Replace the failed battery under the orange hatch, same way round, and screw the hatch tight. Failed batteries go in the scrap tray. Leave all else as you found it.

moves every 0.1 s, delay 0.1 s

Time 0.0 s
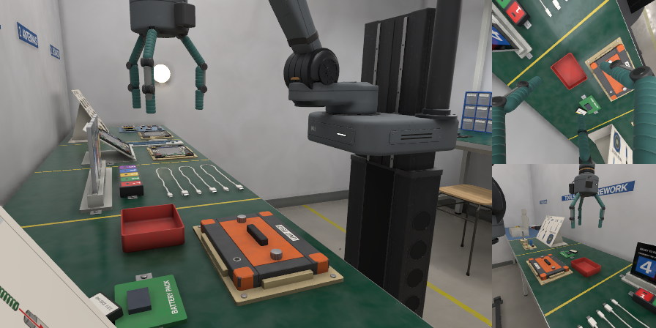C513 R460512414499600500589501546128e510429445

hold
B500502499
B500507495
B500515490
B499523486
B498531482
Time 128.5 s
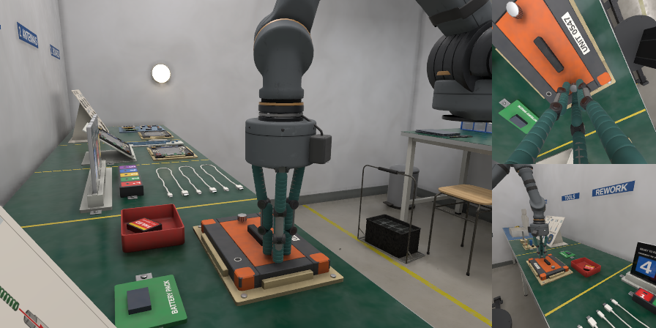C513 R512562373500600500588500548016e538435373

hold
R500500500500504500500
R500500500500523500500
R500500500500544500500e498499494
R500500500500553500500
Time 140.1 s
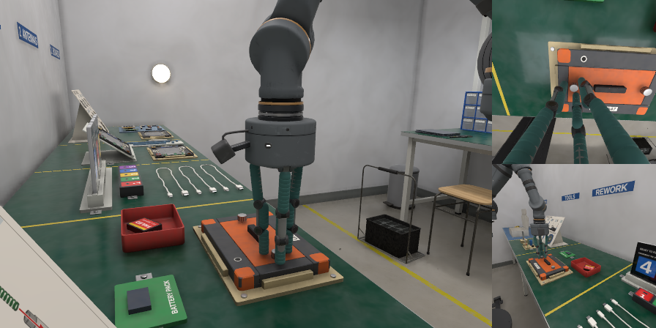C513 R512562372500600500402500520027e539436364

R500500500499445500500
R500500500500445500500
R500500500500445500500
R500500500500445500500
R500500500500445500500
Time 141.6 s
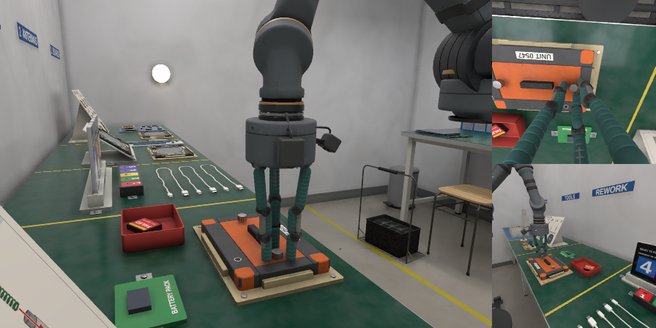C513 R512562372500600500598500480027e538434372

R500500500500445500500
R500500500500445500500
R500500500500445500500
R500500500500458500500
R500500500500480500500
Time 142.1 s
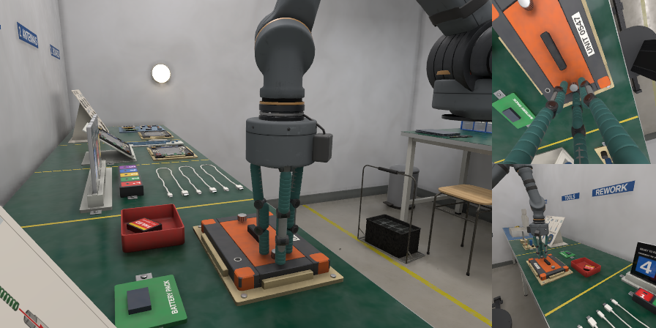C513 R512562373500600500568500573027e538435374

R500500500500495500500
hold
hold
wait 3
R500501500
hold
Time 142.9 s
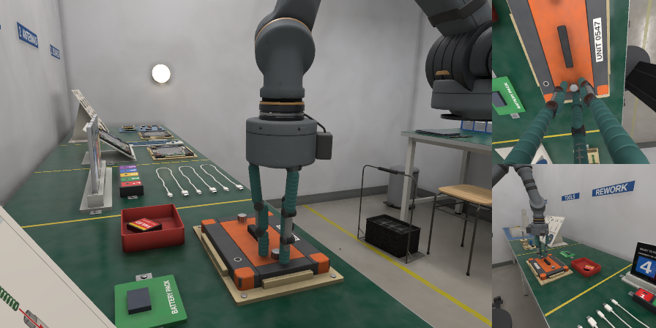C513 R512562373500600500561500580027e538435374

hold
hold
R500500500500500500479
hold
hold
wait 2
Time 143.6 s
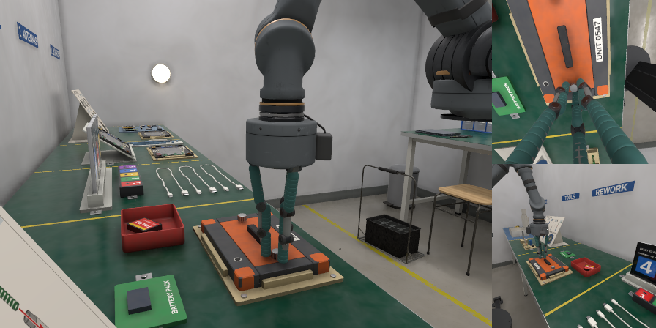C513 R512562373500600500561500579017e538435374

hold
hold
hold
R500500500500512500500
R500500500499534500500e498499495
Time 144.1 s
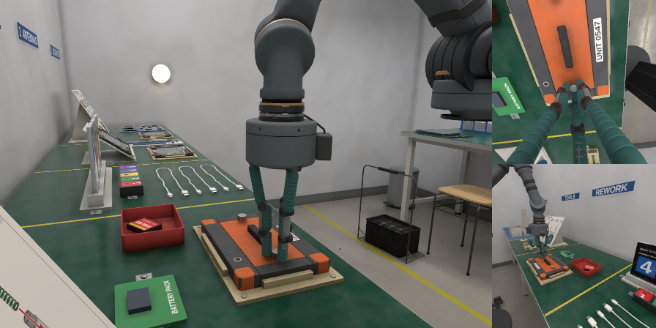C513 R512562373500600500563500578016e538435374

R500500500499550500500
R500500499500555499500
R500499500500555499500
R500499500500555500500
R500499500500555500500
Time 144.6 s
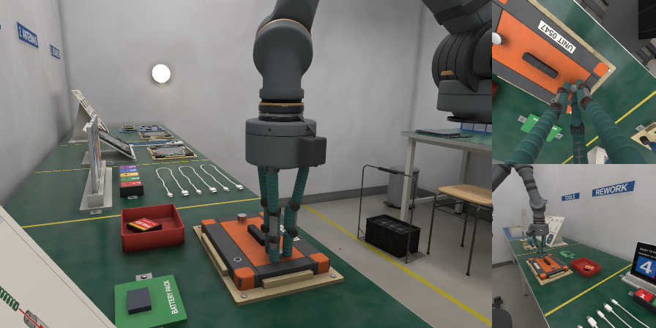C513 R512562373500600500600500495016e537435371

R500499500500555500500
R500499500500556500500
R500499500500556500500
R500499500499555500500
R500499500499555500500
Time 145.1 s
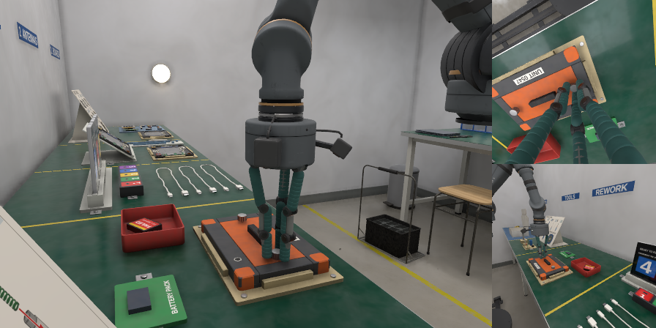C513 R512562373500600500546500411016e537435369

R500499500500556500500
R500499500500555500500
R500499500500555500500
R500499500500556500500
R500499500500555500500
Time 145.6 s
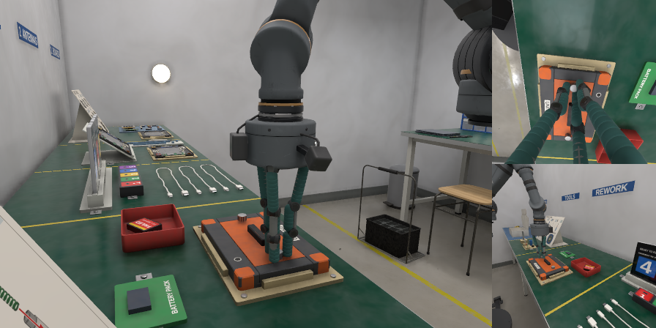C513 R512562373500600500446500416016e538435367

R500499500500555500500
R500499500500555500500
R500499500500556500500
R500499500500555500500
R500499500500555500500
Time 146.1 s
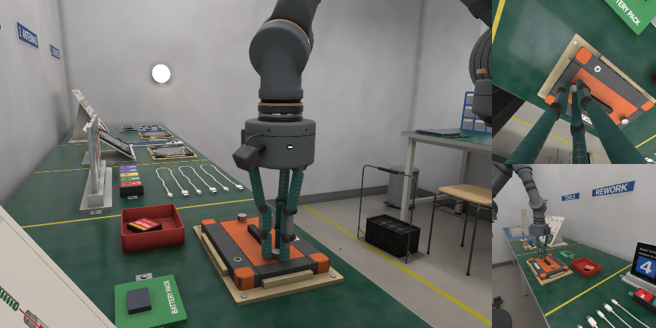C513 R512562373500600500400500505016e539436364

R500499500500553500500
R501499500500549500500
R501499500500545500500
R501499500500541500500
R501499500500537500500
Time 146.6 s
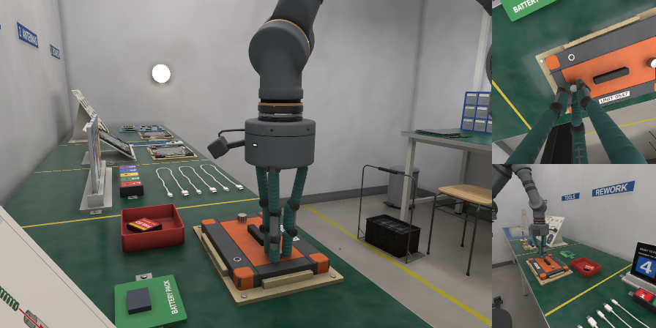C513 R512562373500600500443500582016e541437363

R501499500500532500500
R501499500500523500500
R501499500500511499500
hold
hold
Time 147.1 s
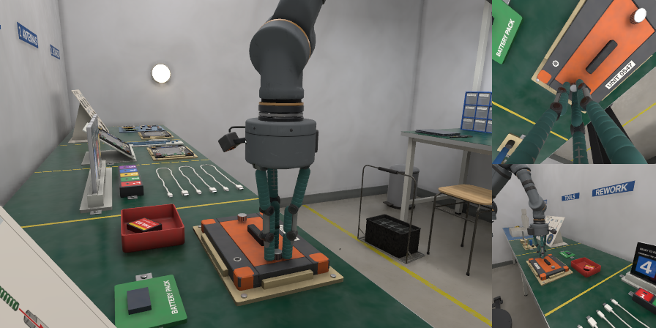C513 R512562373500600500481500598016e541438362

R501500500500512500500
R501500500500524500500
R501500500500528500500
R501500500500526500500
R501500500500517500500
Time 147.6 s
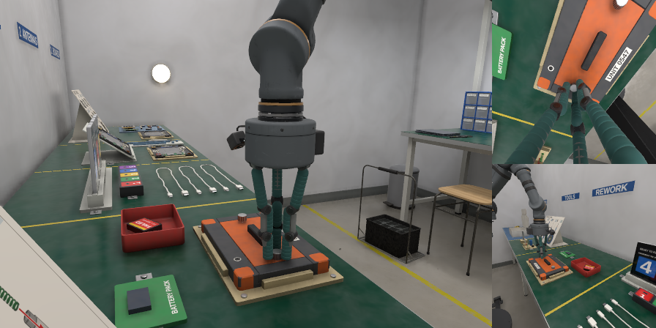C513 R512562373500600500513500599016e542438361

hold
hold
R501500500500501499516
hold
hold
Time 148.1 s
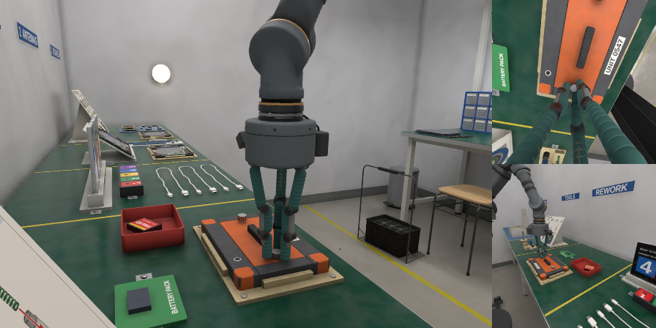C513 R512562373500600500523500597016e542438361

R501500500500500500500
hold
hold
hold
hold
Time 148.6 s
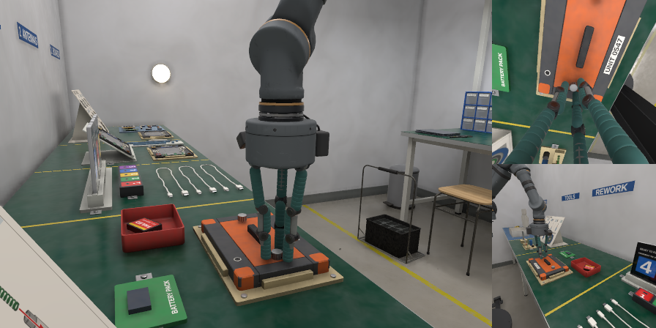C513 R512562373500600500523500597031e542438361

hold
hold
R500498500500499500500
R499490501500495500500
R499484503500489500500
R497486507500474500500
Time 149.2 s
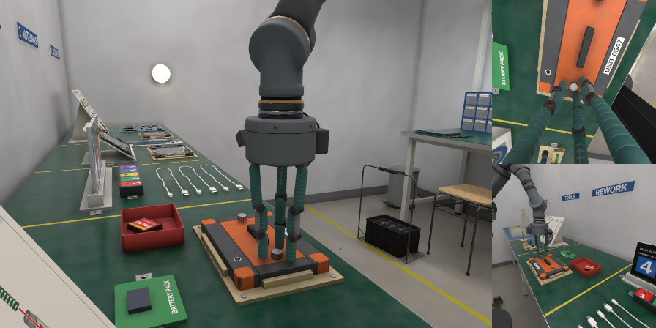C513 R512559373500600500518500598032e544436361

R496492509500458500500
R495497512500450500500
R495499513500447500500
R496499512500446500500
R495499512500446500500
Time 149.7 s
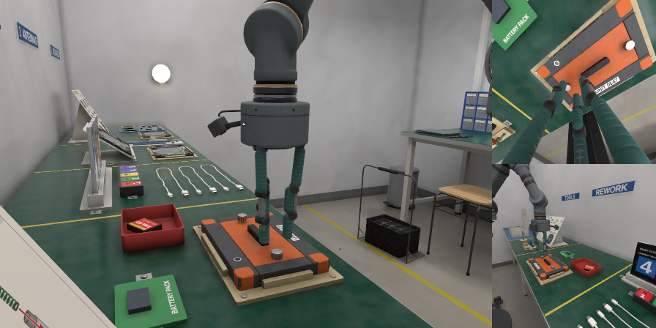C513 R510556379500600500439500579032e543435366

R495499512500446500500
R495499513500446500500
R495499513500446500500
R495499512499446500500
R496499512499446500500
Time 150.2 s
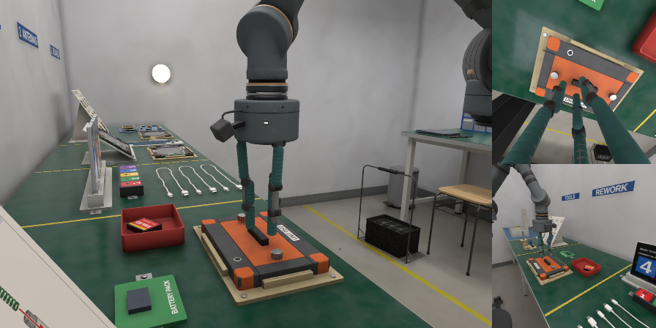C513 R507555385500600500401500488032e541434374

R496499513500447500500
R495499513500446500500
R495500512500446500500
R495500512500446500500
R495500512500446500500
